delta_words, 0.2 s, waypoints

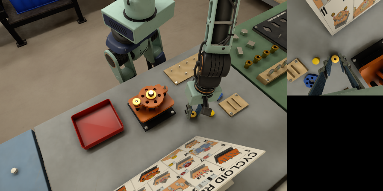R 169 645 320, 0 100 -1, -98 0 -20, 27. Base. Camera 682, -3 85 53, 100 4 0

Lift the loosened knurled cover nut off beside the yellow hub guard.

R left 1 down 12 away 1 cw 4 close 27 B500500500
